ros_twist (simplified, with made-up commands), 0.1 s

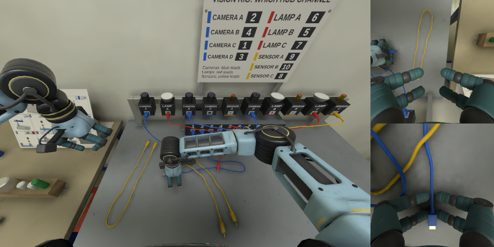R 351 50 -8, 0 0 -100, -99 -12 0, 9, tips 19 -12 109, 19 13 109, -19 14 109, -19 -14 109. L 350 291 235, 0 -1 -100, 0 100 -1, 25, tips 19 21 109, 19 -21 109, -19 -21 109, -19 20 109. Base. Head 0 47. Camera 132 2 572, 68 0 -73, 0 -100 0

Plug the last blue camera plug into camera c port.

right_twist: {linear: {x: 0.000, y: 0.000, z: 0.000}, angular: {x: 0.00, y: 0.00, z: 0.00}}
right_gripper: {position: 0.000}
right_thumb: {thumb_x: 0.000, thumb_y: 0.018, thumb_z: -0.002}
right_index: {index_x: 0.000, index_y: -0.017, index_z: -0.002}
right_middle: {middle_x: 0.000, middle_y: 0.000, middle_z: 0.000}
right_ring: {ring_x: 0.000, ring_y: 0.000, ring_z: 0.000}
left_twist: {linear: {x: 0.000, y: 0.000, z: 0.000}, angular: {x: 0.00, y: 0.00, z: 0.00}}
left_gripper: {position: 0.026}
left_thumb: {thumb_x: 0.000, thumb_y: 0.000, thumb_z: 0.000}
left_index: {index_x: 0.000, index_y: 0.000, index_z: 0.000}
left_middle: {middle_x: 0.000, middle_y: 0.000, middle_z: 0.000}
left_ring: {ring_x: 0.000, ring_y: 0.000, ring_z: 0.000}
cmd_vel: {linear: {x: 0.000, y: 0.000}, angular: {z: 0.00}}
head: {pan: 0.00, tilt: 0.00}
